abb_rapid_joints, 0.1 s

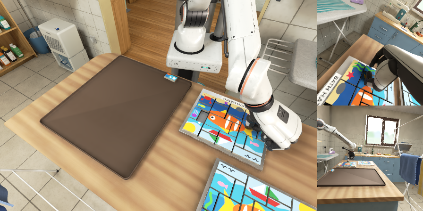R joints -15 30 92 29 63 -98, 600 294 16, -17 6 -98, 31 95 0, 8, tips 25 46 154, 25 86 157, 9 64 89, -14 61 79, -31 59 72. Torso joints 414. Base. Camera 951 10 526, -61 -13 -78, -20 98 0
MoveAbsJ [-14.6,29.6,92.2,29.3,63.0,-97.8], vmax, fine, tool0;
g_MoveTo 7.8;
Set_thumb [24.6,45.9,154.5];
Set_index [25.0,86.0,156.7];
Set_middle [9.4,63.9,89.2];
Set_ring [-14.2,61.1,79.3];
Set_little [-31.0,59.0,72.3];
Set_torso [414.0];
Set_base [0.0,0.0,0.0];

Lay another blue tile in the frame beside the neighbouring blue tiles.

MoveAbsJ [-14.6,29.4,92.2,29.2,63.1,-97.7], vmax, fine, tool0;
g_MoveTo 9.5;
Set_thumb [24.7,44.4,154.5];
Set_index [25.0,87.5,156.7];
Set_middle [9.4,64.0,89.2];
Set_ring [-14.4,61.4,78.6];
Set_little [-30.2,58.5,72.9];
